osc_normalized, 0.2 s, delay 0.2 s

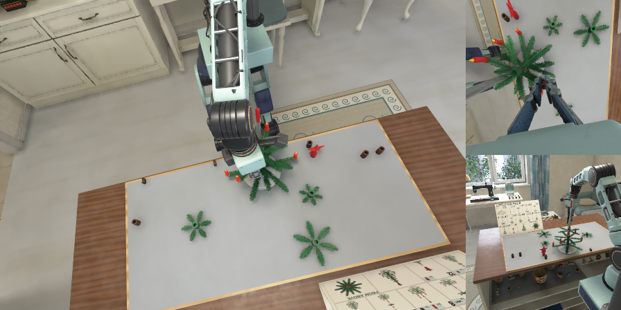R 591 -44 213, -3 10 -99, 100 9 -2, 11. Camera 842 -82 849, -44 -1 -90, 23 97 -13

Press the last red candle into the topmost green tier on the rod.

[0.000, 0.000, 0.000, 0.000, 0.000, 0.000, 0.64]
